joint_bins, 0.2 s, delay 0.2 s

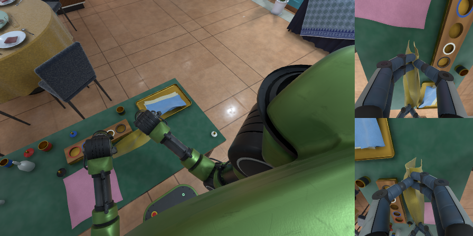R joints -23 -6 119 -17 -72 -158, 475 -95 161, 8 -1 -100, -100 0 -8, 0, tips 0 -10 142, 12 2 144, -12 0 145. L joints -22 -6 119 -17 -72 -158, 474 97 161, 8 0 -100, 100 0 8, 0, tips 0 8 143, 12 -5 144, -12 -5 145. Torso joints 713. Base. Head -32 60. Camera 89 -35 902, 42 -27 -87, -53 -85 0

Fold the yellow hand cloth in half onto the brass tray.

128 129 127 128 128 128 0 128 128 128 128 128 128 128 128 128 128 128 128 128 128 128 0 128 128 128 128 128 128 128 128 128 128 128 128 128 128 128
